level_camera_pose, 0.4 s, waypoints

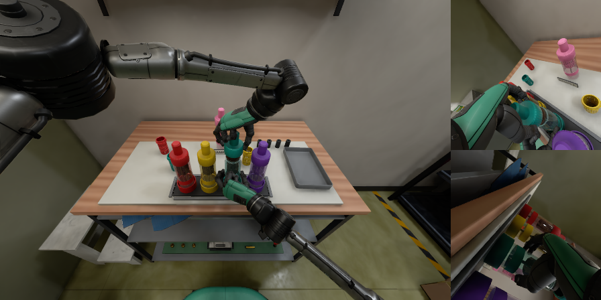R 27 423 343, -1 11 99, -100 0 -1, 50, tips 15 15 124, 24 80 125, 6 80 125, -10 43 56, -22 41 51. L 28 288 350, 0 100 0, 91 0 -41, 50, tips 15 -14 124, 23 -78 125, 6 -80 125, -10 -43 56, -22 -42 51. Base. Head 0 38. Camera 521, 0 67 74, 100 0 0
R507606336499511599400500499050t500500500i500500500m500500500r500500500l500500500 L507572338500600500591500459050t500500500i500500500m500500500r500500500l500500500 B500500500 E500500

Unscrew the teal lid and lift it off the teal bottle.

R507604329498511599400500498055t500497500i500503500m500503500l501499500 L507547337500600499591500459035t504456486i498521495m500523493r500500501
